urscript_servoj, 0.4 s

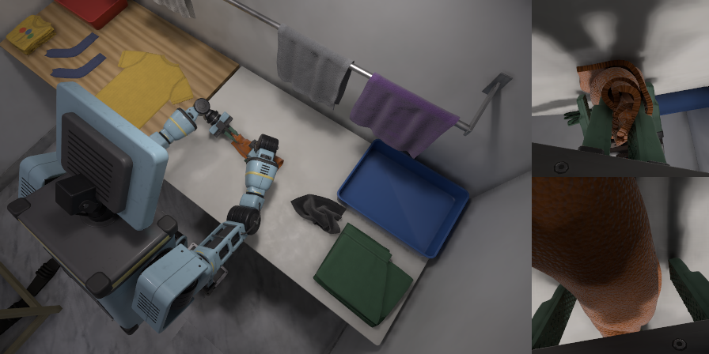R joints 72 1 -32 51 48 -85 -66, 607 -39 18, -1 43 -90, -100 0 1, 87. L joints 65 4 -12 47 69 -81 -110, 615 60 37, 5 -85 -53, 92 -17 36, 14. Torso joints 446. Base. Camera 213 -483 1267, 25 25 -94, 61 -79 -5
servoj([1.2486, 0.0140, -0.5570, 0.8877, 0.8302, -1.4871, -1.1536]) # right
rq_move(53) # right
servoj([1.1357, 0.0614, -0.2150, 0.8222, 1.2015, -1.4187, -1.9230]) # left
rq_move(223) # left
set_torso([0.446])
set_base([0.000, 0.000, 0.0000])

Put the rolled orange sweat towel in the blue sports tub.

servoj([1.2552, 0.0104, -0.5565, 0.8726, 0.8307, -1.4822, -1.1602]) # right
rq_move(67) # right
servoj([1.1361, 0.0611, -0.2180, 0.8176, 1.1959, -1.4164, -1.9239]) # left
rq_move(232) # left
